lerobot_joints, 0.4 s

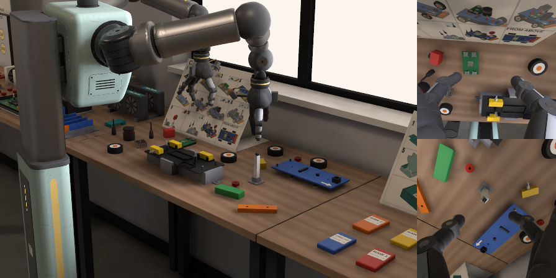R joints 109 36 -117 103 -71 11 98, 531 -201 956, 0 1 -100, 54 84 1, 67, tips 0 -43 144, 23 101 131, 0 42 146, -23 101 131. L joints 109 36 -117 102 -71 11 -100, 537 202 960, 1 0 -100, 26 -97 0, 75, tips 0 47 144, 23 -103 129, 0 -46 146, -23 -103 129. Torso joints 753. Base. Camera -546 -1889 1623, 44 83 -33, 88 -47 0
{"right_j1.pos": 108.7, "right_j2.pos": 36.0, "right_j3.pos": -117.1, "right_j4.pos": 103.0, "right_j5.pos": -70.8, "right_j6.pos": 11.1, "right_j7.pos": 98.1, "right_grip.pos": 53, "right_thumb_x.pos": 0.0, "right_thumb_y.pos": -42.9, "right_thumb_z.pos": 144.5, "right_index_x.pos": 23.0, "right_index_y.pos": 100.6, "right_index_z.pos": 131.0, "right_middle_x.pos": 0.0, "right_middle_y.pos": 41.6, "right_middle_z.pos": 146.2, "right_ring_x.pos": -23.0, "right_ring_y.pos": 100.6, "right_ring_z.pos": 131.0, "left_j1.pos": 109.2, "left_j2.pos": 35.7, "left_j3.pos": -117.2, "left_j4.pos": 102.2, "left_j5.pos": -71.0, "left_j6.pos": 11.3, "left_j7.pos": -100.3, "left_grip.pos": 60, "left_thumb_x.pos": 0.0, "left_thumb_y.pos": 47.3, "left_thumb_z.pos": 144.4, "left_index_x.pos": 23.0, "left_index_y.pos": -102.7, "left_index_z.pos": 129.0, "left_middle_x.pos": 0.0, "left_middle_y.pos": -45.9, "left_middle_z.pos": 146.2, "left_ring_x.pos": -23.0, "left_ring_y.pos": -102.7, "left_ring_z.pos": 128.9, "t1.pos": 753.4, "forward.pos": 0.0, "left.pos": 0.0, "turn_left.pos": 0.0}

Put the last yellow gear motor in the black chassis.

{"right_j1.pos": 109.0, "right_j2.pos": 36.3, "right_j3.pos": -116.9, "right_j4.pos": 103.9, "right_j5.pos": -70.9, "right_j6.pos": 10.9, "right_j7.pos": 98.7, "right_grip.pos": 54, "right_thumb_x.pos": 0.0, "right_thumb_y.pos": -42.8, "right_thumb_z.pos": 144.5, "right_index_x.pos": 23.0, "right_index_y.pos": 104.0, "right_index_z.pos": 127.6, "right_middle_x.pos": 0.0, "right_middle_y.pos": 41.5, "right_middle_z.pos": 146.2, "right_ring_x.pos": -23.0, "right_ring_y.pos": 104.0, "right_ring_z.pos": 127.6, "left_j1.pos": 109.4, "left_j2.pos": 36.1, "left_j3.pos": -117.1, "left_j4.pos": 102.8, "left_j5.pos": -71.1, "left_j6.pos": 11.3, "left_j7.pos": -100.2, "left_grip.pos": 60, "left_thumb_x.pos": 0.0, "left_thumb_y.pos": 47.7, "left_thumb_z.pos": 144.4, "left_index_x.pos": 23.0, "left_index_y.pos": -102.9, "left_index_z.pos": 129.2, "left_middle_x.pos": 0.0, "left_middle_y.pos": -46.3, "left_middle_z.pos": 146.2, "left_ring_x.pos": -23.0, "left_ring_y.pos": -102.9, "left_ring_z.pos": 129.2, "t1.pos": 753.4, "forward.pos": 64.9, "left.pos": -58.7, "turn_left.pos": 0.0}
